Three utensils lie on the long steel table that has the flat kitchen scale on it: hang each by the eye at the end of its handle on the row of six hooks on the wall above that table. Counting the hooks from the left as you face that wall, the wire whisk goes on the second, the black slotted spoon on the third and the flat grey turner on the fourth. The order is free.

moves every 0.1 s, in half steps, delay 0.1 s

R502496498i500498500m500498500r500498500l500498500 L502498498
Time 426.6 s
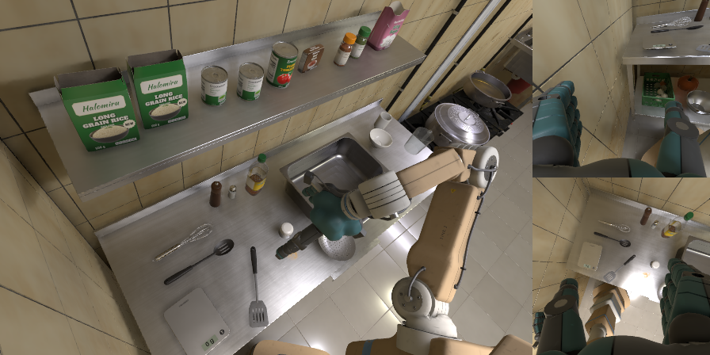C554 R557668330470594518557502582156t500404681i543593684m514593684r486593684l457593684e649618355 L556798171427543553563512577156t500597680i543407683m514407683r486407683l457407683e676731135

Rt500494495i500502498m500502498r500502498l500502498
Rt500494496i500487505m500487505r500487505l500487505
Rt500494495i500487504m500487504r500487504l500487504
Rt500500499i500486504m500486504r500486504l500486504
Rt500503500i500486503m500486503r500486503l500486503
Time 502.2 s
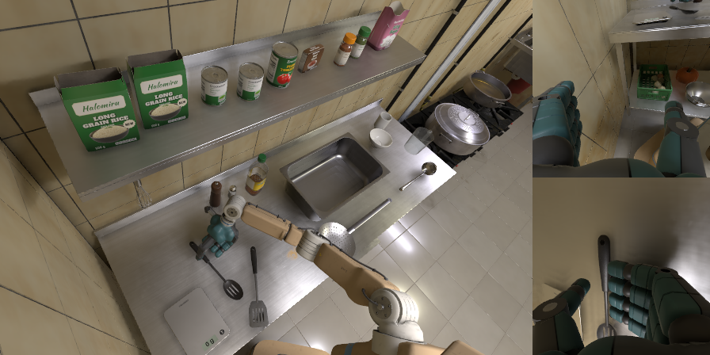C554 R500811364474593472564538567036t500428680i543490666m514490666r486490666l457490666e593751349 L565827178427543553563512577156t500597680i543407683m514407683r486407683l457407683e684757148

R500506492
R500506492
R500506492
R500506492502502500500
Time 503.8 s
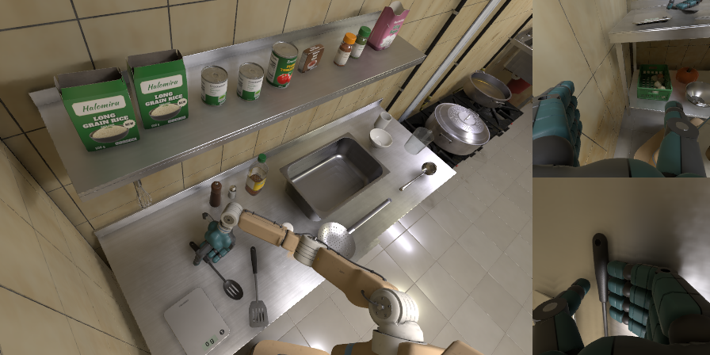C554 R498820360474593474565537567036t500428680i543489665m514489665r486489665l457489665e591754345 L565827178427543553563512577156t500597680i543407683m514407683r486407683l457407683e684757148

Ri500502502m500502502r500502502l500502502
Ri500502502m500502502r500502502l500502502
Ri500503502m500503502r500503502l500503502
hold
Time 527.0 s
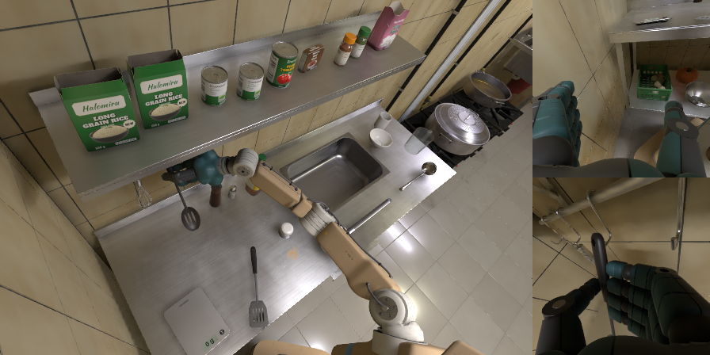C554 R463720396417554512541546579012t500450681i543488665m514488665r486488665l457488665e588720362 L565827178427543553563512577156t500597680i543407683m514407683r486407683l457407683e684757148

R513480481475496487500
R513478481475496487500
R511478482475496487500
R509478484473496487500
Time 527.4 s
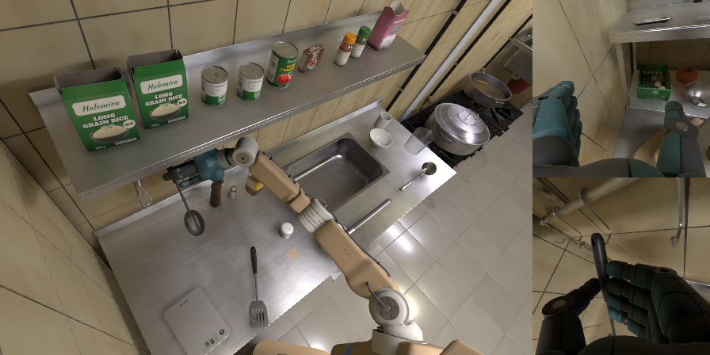C554 R465718393421562501544555571012t500450681i543488665m514488665r486488665l457488665e584715361 L565827178427543553563512577156t500597680i543407683m514407683r486407683l457407683e684757148

R509478486473496487500
R508478488475498487500
R508478488475498487500
R508482490480498490500
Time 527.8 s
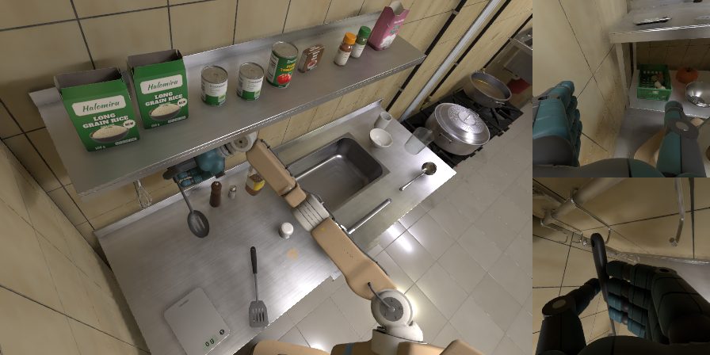C554 R466714391429568483548565559012t500450681i543488665m514488665r486488665l457488665e575702357 L565827178427543553563512577156t500597680i543407683m514407683r486407683l457407683e684757148

R506486491486498493500
R505490493
R505492495498500498500
hold
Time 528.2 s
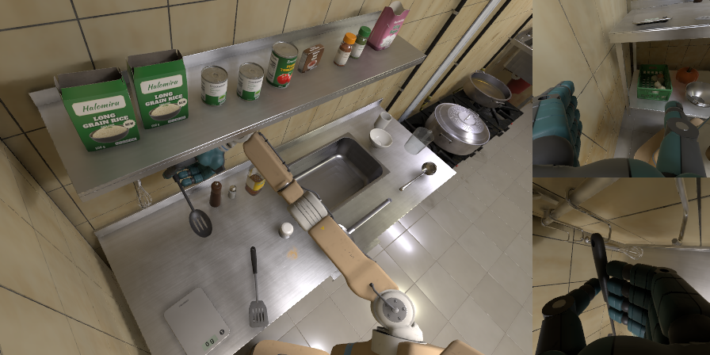C554 R467713390432569478550567555012t500450681i543488665m514488665r486488665l457488665e572696355 L565827178427543553563512577156t500597680i543407683m514407683r486407683l457407683e684757148

R504496497
hold
hold
hold
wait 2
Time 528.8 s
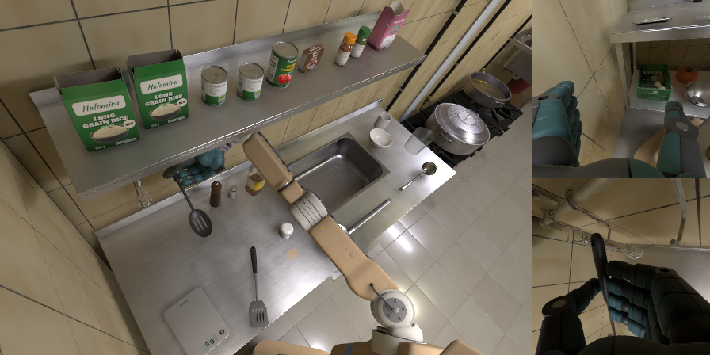C554 R467713390432569478550567555012t500450681i543488665m514488665r486488665l457488665e572696355 L565827178427543553563512577156t500597680i543407683m514407683r486407683l457407683e684757148

R504496497
R502496500500500502500
R502498500
R502500498500500502500
R504500497
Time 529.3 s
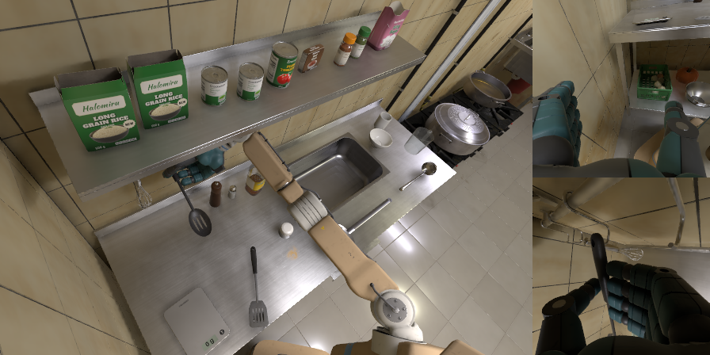C554 R466713391431569478550567555012t500450681i543488665m514488665r486488665l457488665e571696354 L565827178427543553563512577156t500597680i543407683m514407683r486407683l457407683e684757148

R504502497498500502500
R504502497
R504502497500500502500
R504500497
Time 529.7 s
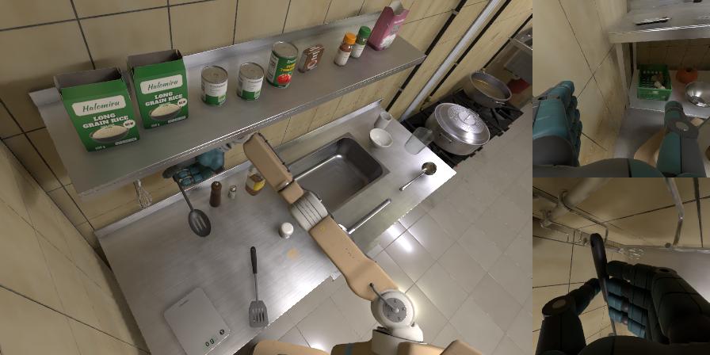C554 R466714391430568477549568555012t500450681i543488665m514488665r486488665l457488665e572697355 L565827178427543553563512577156t500597680i543407683m514407683r486407683l457407683e684757148

R504500497
R504500497
hold
hold
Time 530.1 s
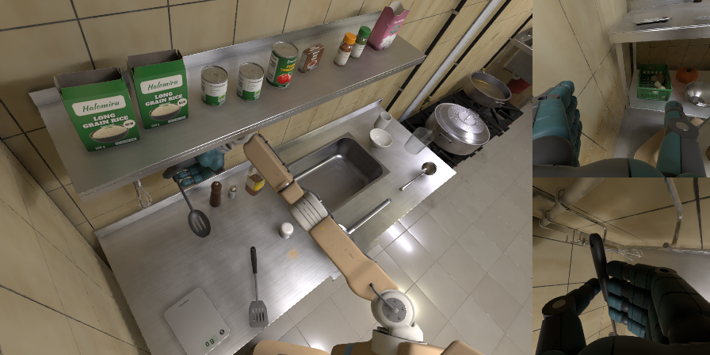C554 R466715391430568478548568555012t500450681i543488665m514488665r486488665l457488665e572698355 L565827178427543553563512577156t500597680i543407683m514407683r486407683l457407683e684757148

R503496495
hold
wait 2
R503496495498500502500
R501498494
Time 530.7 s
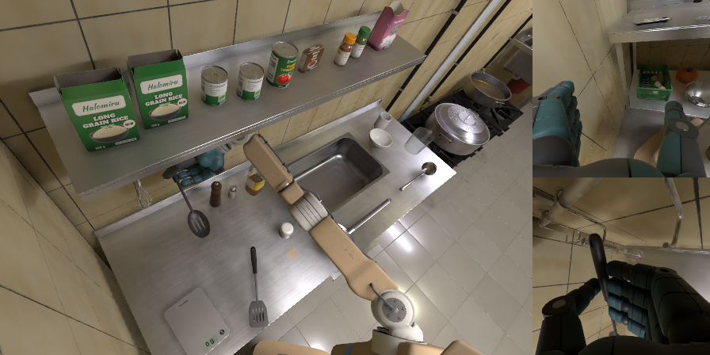C554 R466716391430567478548568555012t500450681i543488665m514488665r486488665l457488665e572698355 L565827178427543553563512577156t500597680i543407683m514407683r486407683l457407683e684757148

R501500494498500502500
R499500494499498504500
R501502496497498505500
R501502496497498505500
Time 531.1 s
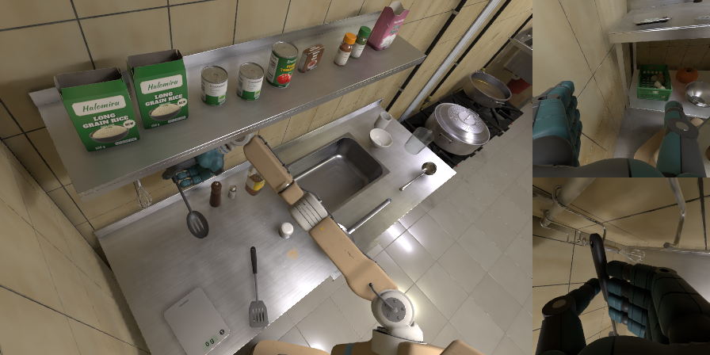C554 R465717391428565476545571555012t500450681i543488665m514488665r486488665l457488665e573700356 L565827178427543553563512577156t500597680i543407683m514407683r486407683l457407683e684757148

R503500495499498504500i500503503m500503503r500503503l500503503
R503498495i500505504m500505504r500505504l500505504
Rt500511499i500506504m500506504r500506504l500506504
R503496495498500500500i500503502m500503502r500503502l500503502
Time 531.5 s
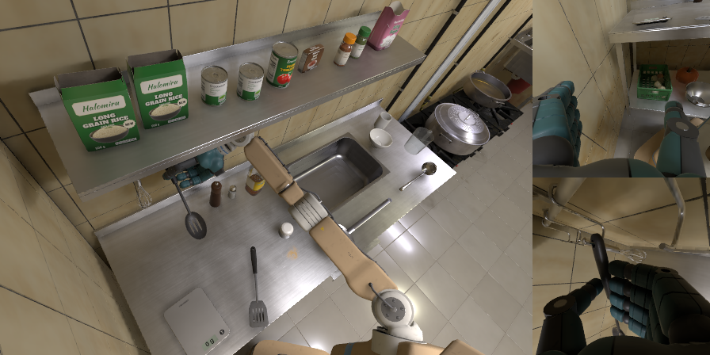C554 R465717391427563475543572555011t500455681i543492668m514492668r486492668l457492668e574701356 L565827178427543553563512577156t500597680i543407683m514407683r486407683l457407683e684757148

Rt500507499i500499499m500499499r500499499l500499499
Rt500507499i500494496m500494496r500494496l500494496
hold
Rt500507499
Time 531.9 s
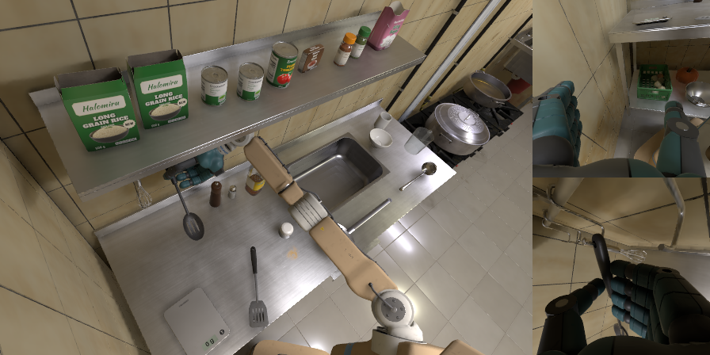C554 R465717391427563475543572554010t500456681i543492668m514492668r486492668l457492668e573700356 L565827178427543553563512577156t500597680i543407683m514407683r486407683l457407683e684757148

Rt500509499i500494496m500494496r500494496l500494496
Ri500494495m500494495r500494495l500494495
R504498497505500503500i500495496r500495496
R500504500514502507500t500505499i500499499m500499499r500499499l500499499
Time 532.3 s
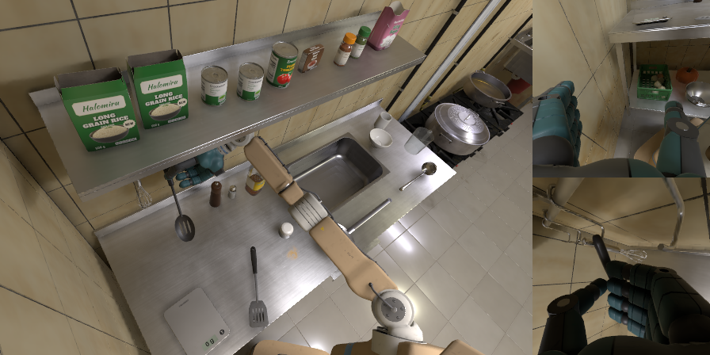C554 R465717391427563475543572554000t500462681i543487664m514487664r486487664l457487664e573700356 L565827178427543553563512577156t500597680i543407683m514407683r486407683l457407683e684757148

R497510505521502512500i500502502m500502502r500502502l500502502
R497508505519502513500i500503503m500503503r500503503l500503503
R500502502i500503502m500503502r500503502l500503502
hold
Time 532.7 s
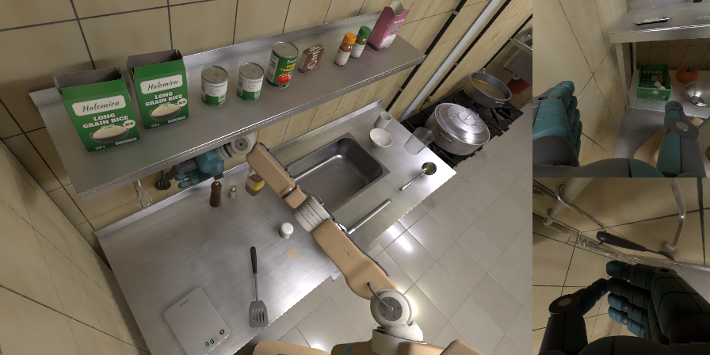C554 R464720393422560484539568562000t500465680i543488665m514488665r486488665l457488665e579709359 L565827178427543553563512577156t500597680i543407683m514407683r486407683l457407683e684757148

Ri500501501m500501501r500501501l500501501
hold
hold
hold
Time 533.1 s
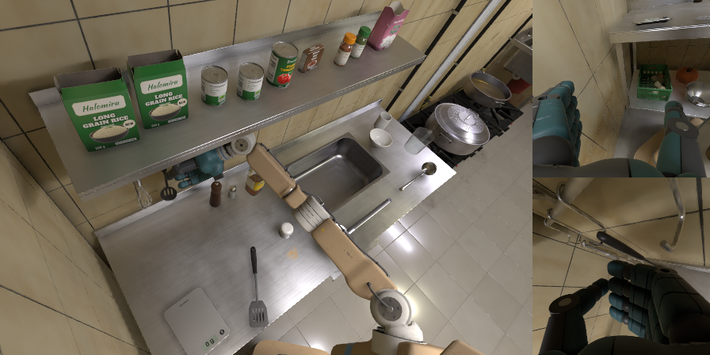C554 R464719393422560484539568562000t500465680i543489666m514489666r486489666l457489666e579709359 L565827178427543553563512577156t500597680i543407683m514407683r486407683l457407683e684757148

hold
Rt500489501
Rt500487502
Rt500487502
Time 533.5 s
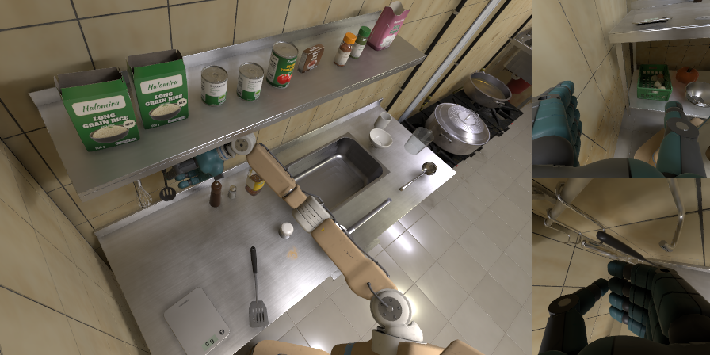C554 R464720393422560484539568562004t500460681i543489666m514489666r486489666l457489666e579709359 L565827178427543553563512577156t500597680i543407683m514407683r486407683l457407683e684757148

Rt500487501
Rt500487501
Rt500487500
Rt500487500
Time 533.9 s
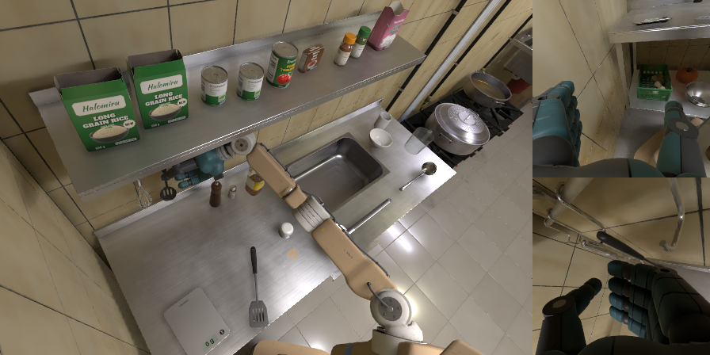C554 R464720393422560484539568562016t500448682i543489666m514489666r486489666l457489666e579709359 L565827178427543553563512577156t500597680i543407683m514407683r486407683l457407683e684757148

Rt500487499
Rt500487499
Rt500489499
Rt500492499
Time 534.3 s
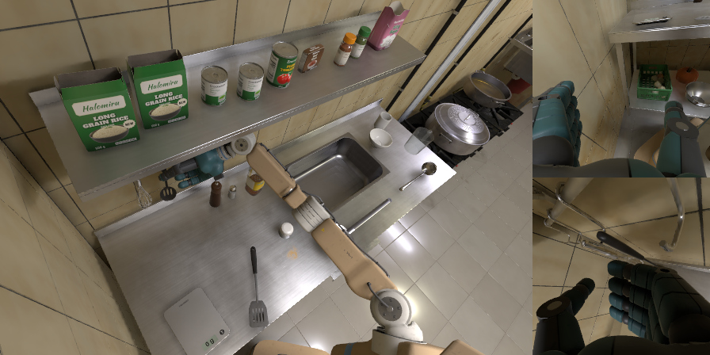C554 R464720393422560484539568562031t500433681i543489666m514489666r486489666l457489666e579709359 L565827178427543553563512577156t500597680i543407683m514407683r486407683l457407683e684757148

hold
R505496495
R513496485
R525496473
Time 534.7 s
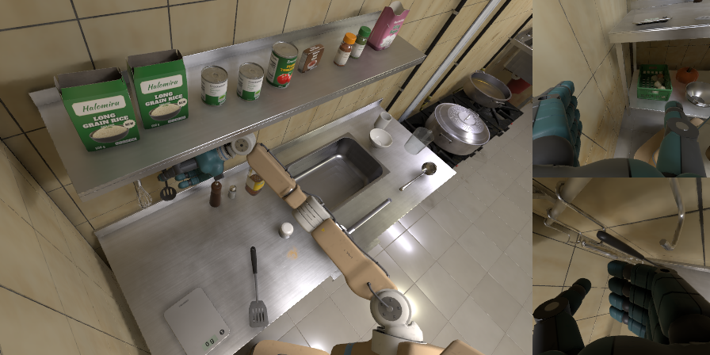C554 R464720392422560484539568562035t500429681i543489666m514489666r486489666l457489666e579709359 L565827178427543553563512577156t500597680i543407683m514407683r486407683l457407683e684757148

R539498462
R550502453
R559508448
R564512444
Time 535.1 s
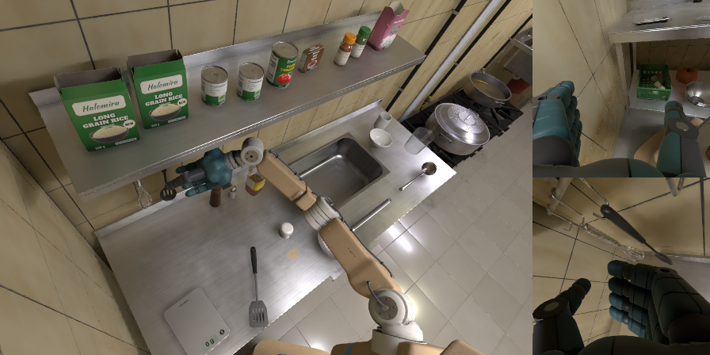C554 R472720384421560485539568562035t500429681i543489666m514489666r486489666l457489666e591716364 L565827178427543553563512577156t500597680i543407683m514407683r486407683l457407683e684757148

R563514445
R555512450
R543508461
R533504471500498498500
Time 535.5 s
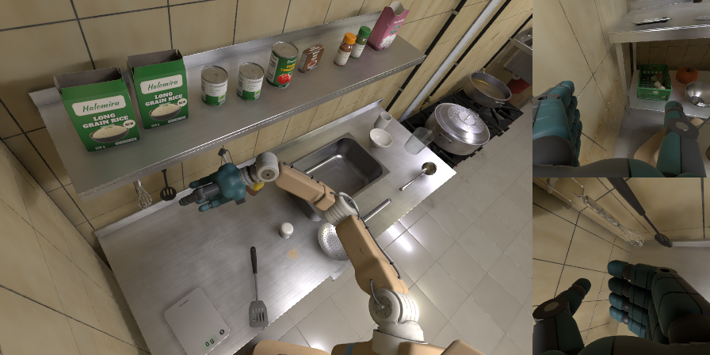C554 R484723374421559485539568563035t500429681i543489666m514489666r486489666l457489666e610717371 L565827178427543553563512577156t500597680i543407683m514407683r486407683l457407683e684757148

R522502479
R514500487
hold
hold
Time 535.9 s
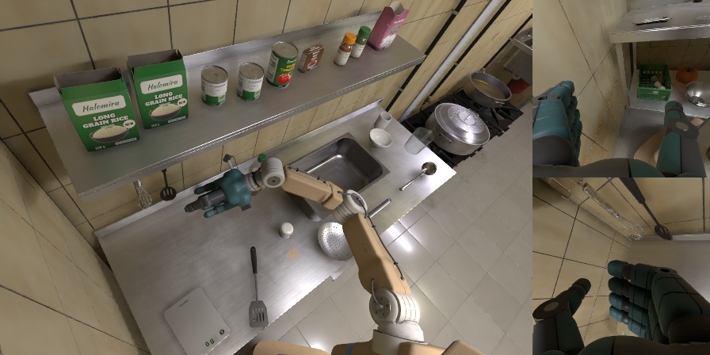C554 R488725370421560484539568563035t500429681i543489666m514489666r486489666l457489666e617714373 L565827178427543553563512577156t500597680i543407683m514407683r486407683l457407683e684757148

hold
hold
hold
R502498502502500502500
R502502512511500504500
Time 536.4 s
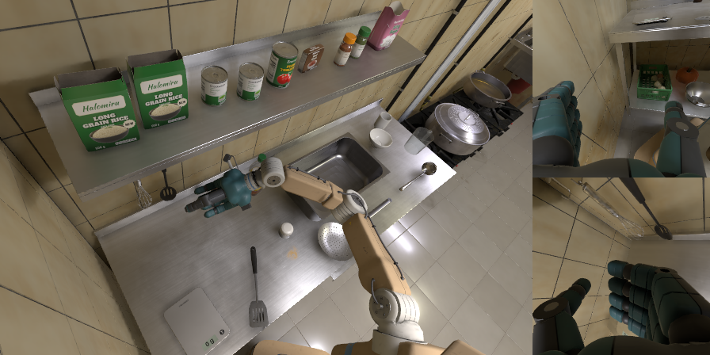C554 R488725370422560484539568563035t500429681i543489666m514489666r486489666l457489666e617714373 L565827178427543553563512577156t500597680i543407683m514407683r486407683l457407683e684757148

R501508526522500508500
R501514538535500511500
R503516548545498513500
R505516554558496517500
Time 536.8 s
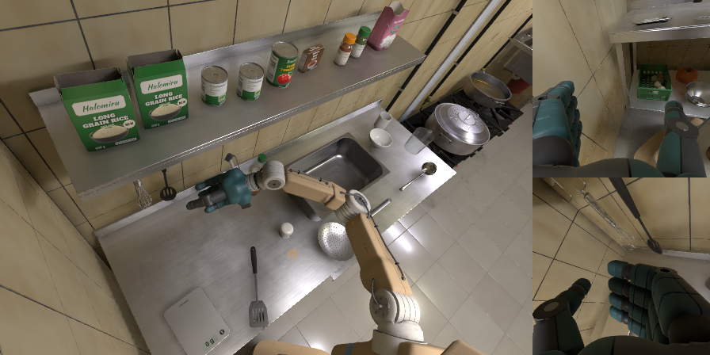C554 R488728379417556498533552578035t500429681i543489666m514489666r486489666l457489666e622714373 L565827178427543553563512577156t500597680i543407683m514407683r486407683l457407683e684757148

R508512551569490519500
R512508540579484517500
R517504525587478518500
R521504502593470516500
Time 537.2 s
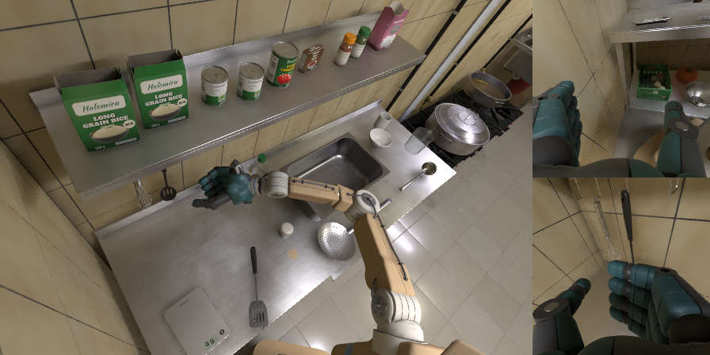C554 R489730389411543514521512597035t500429681i543489666m514489666r486489666l457489666e629713374 L565827178427543553563512577156t500597680i543407683m514407683r486407683l457407683e684757148

R525506473594460514500
R530512443594454512500
R537522417590448513500
R546534393588442511500
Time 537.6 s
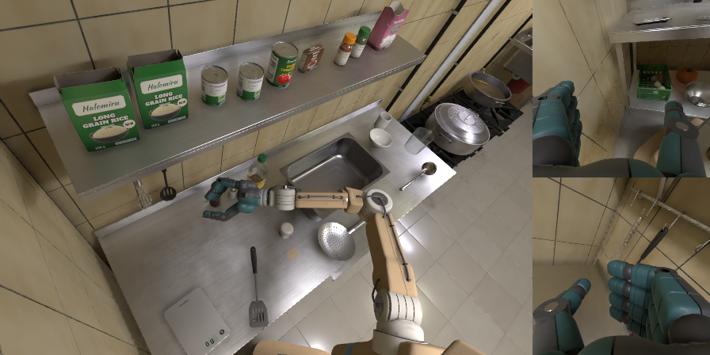C554 R495733381403524508493445583035t500429681i543489666m514489666r486489666l457489666e639710374 L565827178427543553563512577156t500597680i543407683m514407683r486407683l457407683e684757148

R559544376581438508500
R572552368571436506500
R583556372560436506500
R587556381550438504500
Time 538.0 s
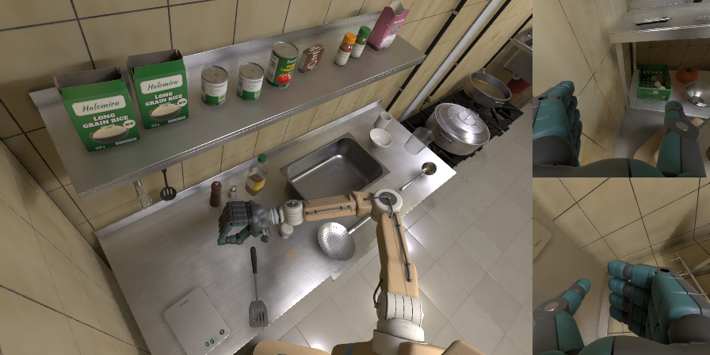C554 R507744354405522476472409530035t500429681i543489666m514489666r486489666l457489666e648707373 L565827178427543553563512577156t500597680i543407683m514407683r486407683l457407683e684757148

R585552396540444504500
R579544415531454502500
R565532436521464502500
R545518459512474500500
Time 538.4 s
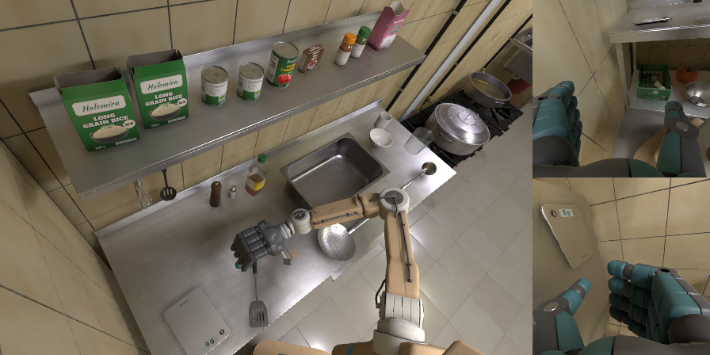C554 R526757332420529448472405490035t500429681i543489666m514489666r486489666l457489666e653701372 L565827178427543553563512577156t500597680i543407683m514407683r486407683l457407683e684757148

R524506479506486499500
hold
hold
hold
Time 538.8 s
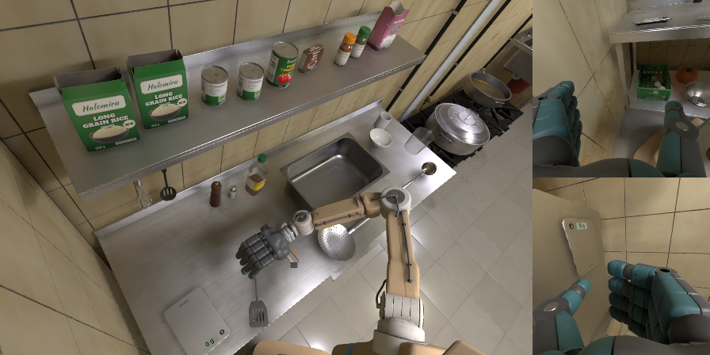C554 R530759329423531444472405485035t500429681i543489666m514489666r486489666l457489666e653700372 L565827178427543553563512577156t500597680i543407683m514407683r486407683l457407683e684757148

hold
R502496498
hold
R504500499506496501500
R507502503513490504500
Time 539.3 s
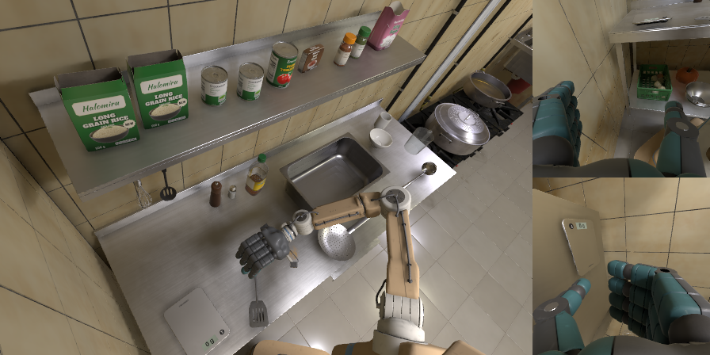C554 R530759329424531444472405485035t500429681i543489666m514489666r486489666l457489666e653699372 L565827178427543553563512577156t500597680i543407683m514407683r486407683l457407683e684757148

R511506504520484506500
R516510507524480508500
R520514508531476510500
R524520509537470511500
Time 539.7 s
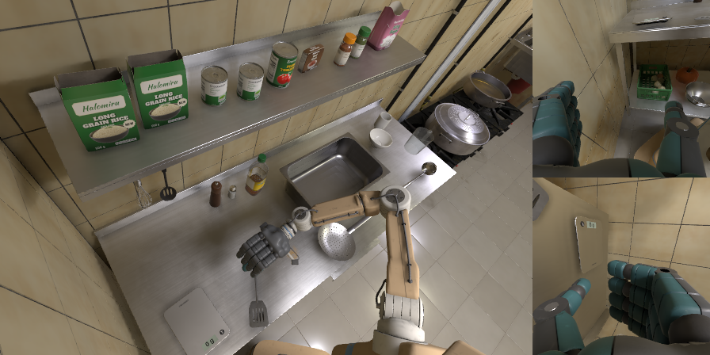C554 R532761331428536440478407470035t500429681i543489666m514489666r486489666l457489666e652698372 L565827178427543553563512577156t500597680i543407683m514407683r486407683l457407683e684757148

R529528513543466512500
R533532514547462511500
R535536513549458513500
R533536514549458513500
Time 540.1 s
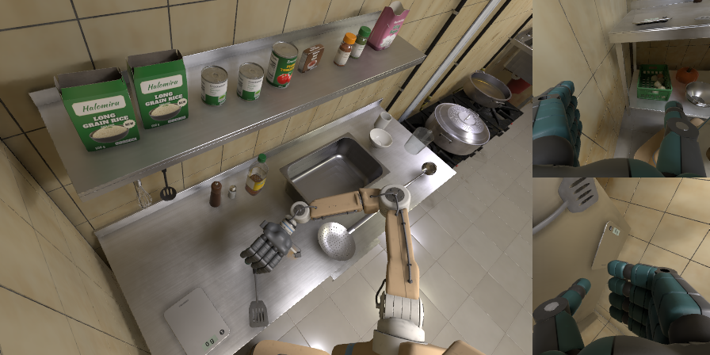C554 R538767334440549437498420440035t500429681i543489666m514489666r486489666l457489666e651697373 L565827178427543553563512577156t500597680i543407683m514407683r486407683l457407683e684757148

R531538514548458515500
R529540513548456515500
R525540511546456517500
R522538510546458517500
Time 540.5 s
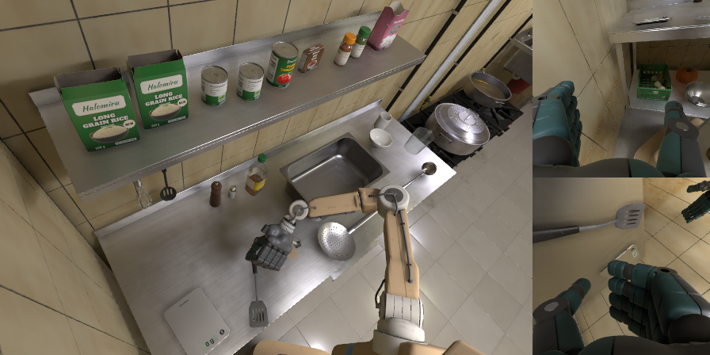C554 R545777337454566440529448420035t500429681i543489666m514489666r486489666l457489666e650700373 L565827178427543553563512577156t500597680i543407683m514407683r486407683l457407683e684757148

R520538508544458518500
R520540508544456518500
R520542510544454518500
R519544513546454517500
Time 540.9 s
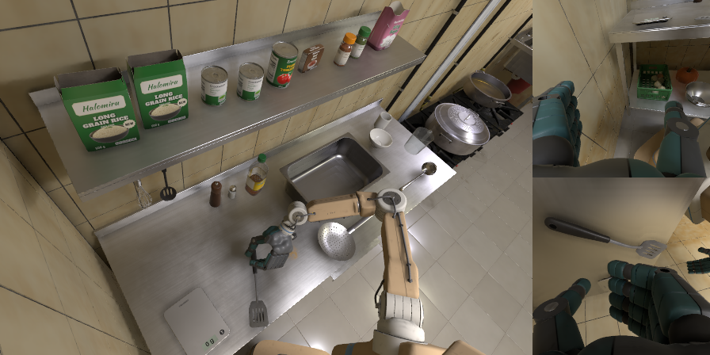C554 R549787340462578450561481423035t500429681i543489666m514489666r486489666l457489666e651705372 L565827178427543553563512577156t500597680i543407683m514407683r486407683l457407683e684757148

R518546511546456517500
R518546511544456518500
R520544510544454518500
R520544510546456515500
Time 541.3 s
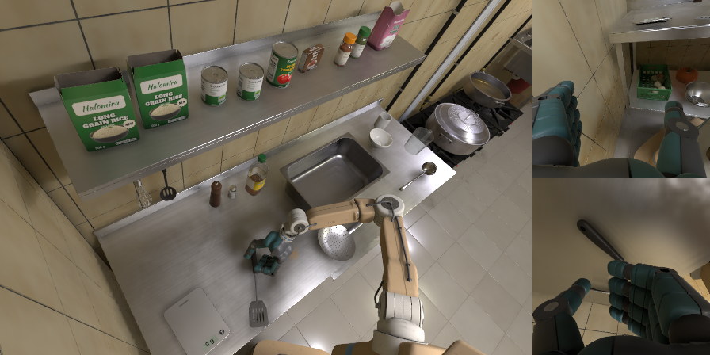C554 R554799344466588468586516452035t500429681i543489666m514489666r486489666l457489666e655715370 L565827178427543553563512577156t500597680i543407683m514407683r486407683l457407683e684757148

R518542511544458516500
R516538509542462514500
R516530507535468511500
R511522504530474508500
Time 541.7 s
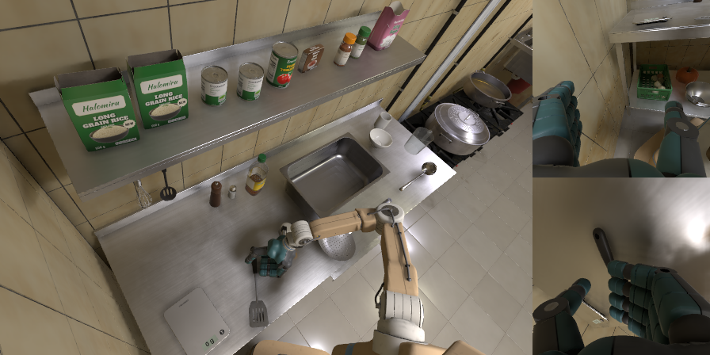C554 R557808347463592485593536489035t500429681i543489666m514489666r486489666l457489666e661725366 L565827178427543553563512577156t500597680i543407683m514407683r486407683l457407683e684757148

R509514502524480506500
R506510501517486505500
R504506501511492504500
R504502499507496503500
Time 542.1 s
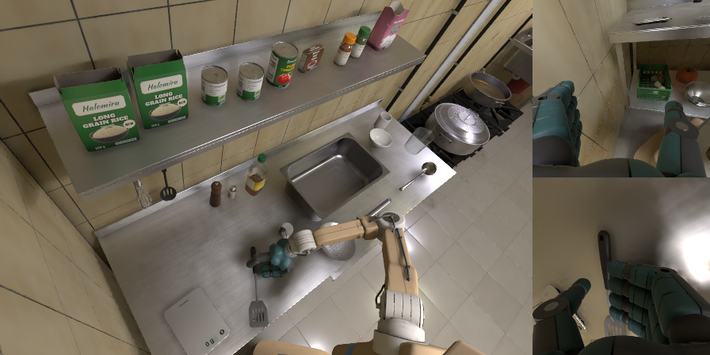C554 R559812348461592493591540507035t500429681i543489666m514489666r486489666l457489666e663729364 L566827178427543553563512577156t500597680i543407683m514407683r486407683l457407683e684757148

R502498500504498501500
hold
R500498498
hold
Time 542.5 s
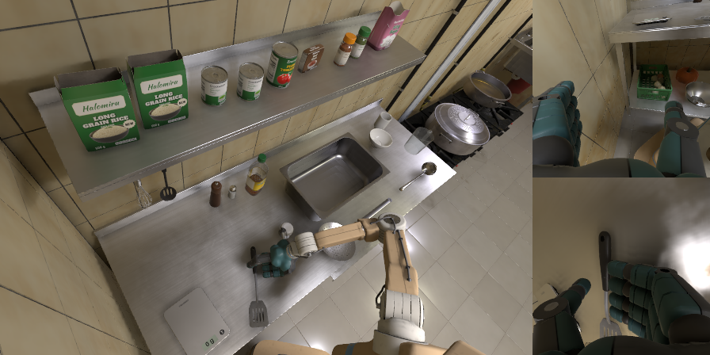C554 R559812348459591496591541511035t500429681i543489666m514489666r486489666l457489666e664730363 L566827178427543553563512577156t500597680i543407683m514407683r486407683l457407683e684757148

hold
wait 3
R498498498
hold
hold
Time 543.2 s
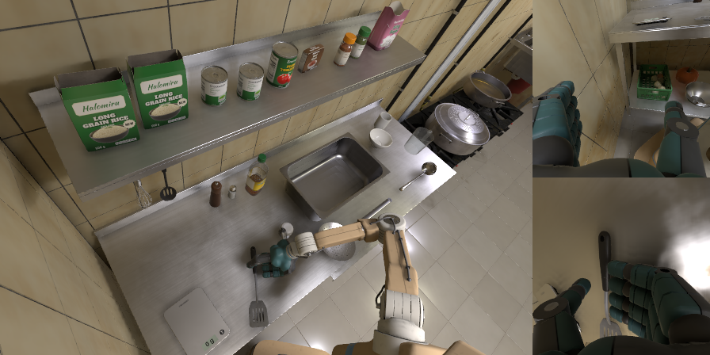C554 R559812348459591496591541510035t500429681i543489666m514489666r486489666l457489666e664731363 L566827178427543553563512577156t500597680i543407683m514407683r486407683l457407683e684757148

R500496498
hold
R500498498
R498502498
R496506499
R496508501
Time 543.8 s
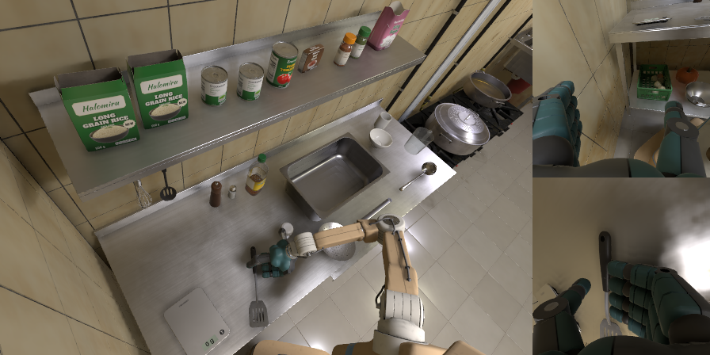C554 R559813348460591496591541511035t500429681i543489666m514489666r486489666l457489666e664732363 L566827178427543553563512577156t500597680i543407683m514407683r486407683l457407683e684757148

R496508501
R496506499500502500500
R496506499
R496506499
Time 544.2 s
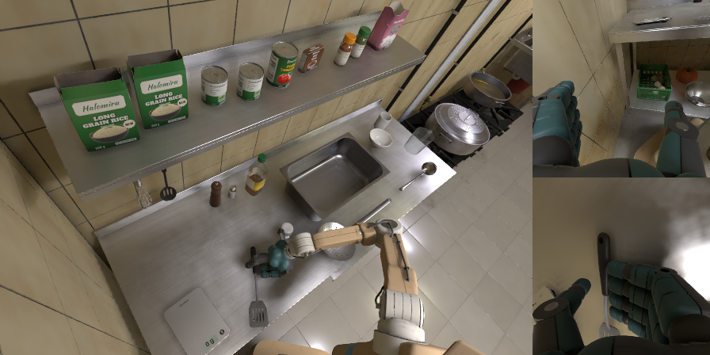C554 R558815349460591496591541510035t500429681i543489666m514489666r486489666l457489666e664737360 L566827178427543553563512577156t500597680i543407683m514407683r486407683l457407683e684757148

R496506499
R496506499
R496506499
R495508497
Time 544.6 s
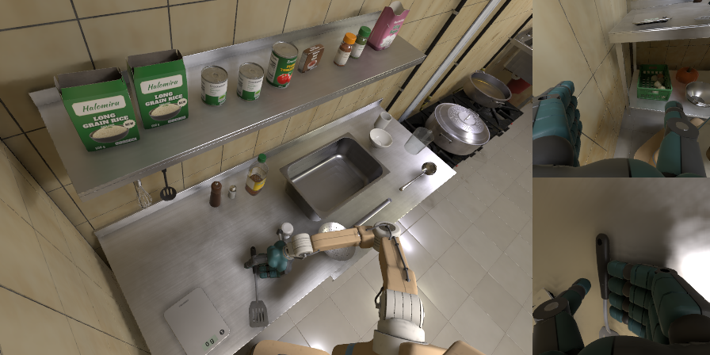C554 R557817349460591496591541510035t500429681i543489666m514489666r486489666l457489666e664740359 L566827178427543553563512577156t500597680i543407683m514407683r486407683l457407683e684757148

R495508497
R497506496
R498506498
R502496498i500501500m500501500r500501500l500501500
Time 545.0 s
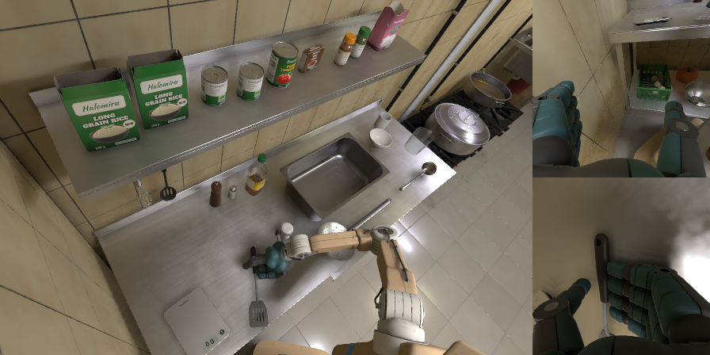C554 R556819348460591496591541510034t500429681i543489666m514489666r486489666l457489666e663744357 L566827178427543553563512577156t500597680i543407683m514407683r486407683l457407683e684757148

Ri500502501m500502501r500502501l500502501
Ri500502501m500502501
Ri500501500m500501500
hold
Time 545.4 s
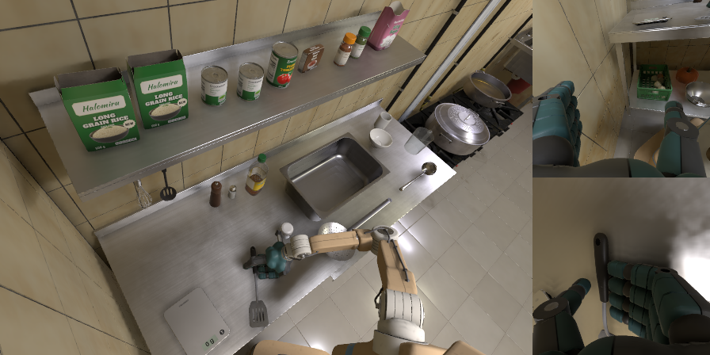C554 R556819348460591496591541510036t500429681i543490666m514490666r486490666l457490666e663744357 L566827178427543553563512577156t500597680i543407683m514407683r486407683l457407683e684757148

Ri500499500m500499500r500499500l500499500
R500498500t500516500
Rt500522501
Rt500522500
Rt500521499
Rt500521498i500501500m500501500r500501500l500501500
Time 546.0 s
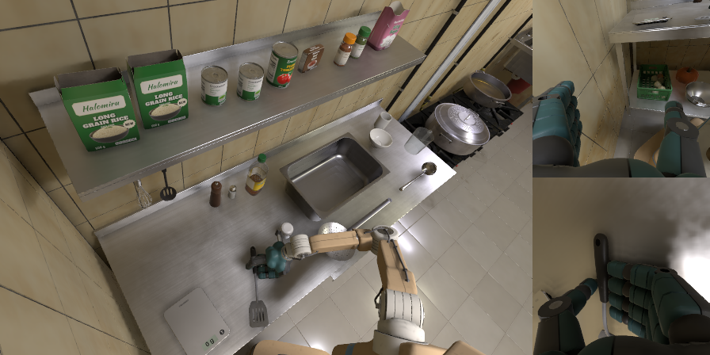C554 R556819349460591496591541509019t500444681i543489666m514489666r486489666l457489666e663744357 L566827178427543553563512577156t500597680i543407683m514407683r486407683l457407683e684757148

Rt500522496
Rt500521496i500501500m500501500r500501500l500501500
Rt500521496i500499499m500499499r500499499l500499499
Rt500521496i500497499m500497499r500497499l500497499
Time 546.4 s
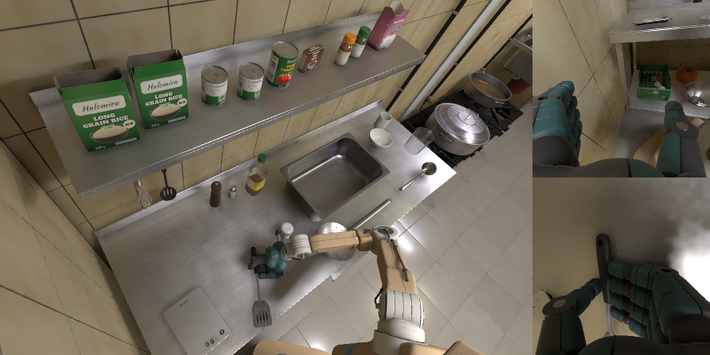C554 R556819349459591496591541510013t500453681i543492667m514492667r486492667l457492667e663744357 L565827178427543553563512577156t500597680i543407683m514407683r486407683l457407683e684757148

Rt500521496i500495498m500495498r500495498l500495498
Ri500494498m500494498r500494498l500494498
hold
R502500498
R500492500
R500474502
